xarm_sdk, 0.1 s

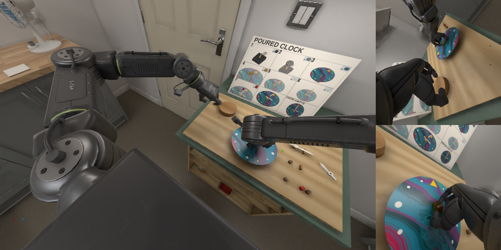R 473 -31 42, 1 -2 -100, 86 -51 2, 11, tips 15 23 90, 15 55 91, 5 38 53, -8 36 47, -18 35 43. L 493 205 121, 33 0 -95, -17 98 -6, 18, tips 14 -18 90, 14 -61 91, 5 -37 62, -8 -34 55, -18 -33 50. Base. Camera 113 46 504, 48 35 -80, 59 -81 0
right.set_servo_cartesian([472.8, -31.4, 41.6, 179.0, 0.8, 59.3])
right.set_gripper_position(118)
right.move_thumb(14.8, 22.6, 90.2)
right.move_index(15.2, 54.9, 91.0)
right.move_middle(5.1, 37.7, 52.9)
right.move_ring(-8.3, 35.6, 47.2)
right.move_little(-18.3, 34.9, 43.1)
left.set_servo_cartesian([492.9, 204.5, 120.8, -176.5, 18.7, -169.3])
left.set_gripper_position(191)
left.move_thumb(14.2, -17.9, 90.3)
left.move_index(13.9, -60.6, 91.1)
left.move_middle(5.1, -36.7, 62.1)
left.move_ring(-8.3, -33.9, 55.4)
left.move_little(-17.9, -32.8, 50.3)
base.move(0.0, 0.0, 0.0)

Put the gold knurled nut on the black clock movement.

right.set_servo_cartesian([472.0, -31.5, 42.1, 178.5, 1.0, 35.8])
right.set_gripper_position(0)
right.move_thumb(15.3, 26.9, 88.8)
right.move_index(16.2, 46.9, 87.9)
right.move_middle(5.1, 37.7, 52.8)
right.move_ring(-8.3, 35.7, 47.0)
right.move_little(-18.0, 35.0, 43.1)
left.set_servo_cartesian([492.8, 204.2, 120.7, -176.5, 18.7, -169.3])
left.set_gripper_position(190)
left.move_thumb(14.2, -17.7, 90.4)
left.move_index(13.9, -60.7, 91.2)
left.move_middle(5.6, -36.7, 62.1)
left.move_ring(-8.4, -33.3, 55.4)
left.move_little(-17.2, -32.7, 49.8)
base.move(-0.1, 0.2, 0.0)
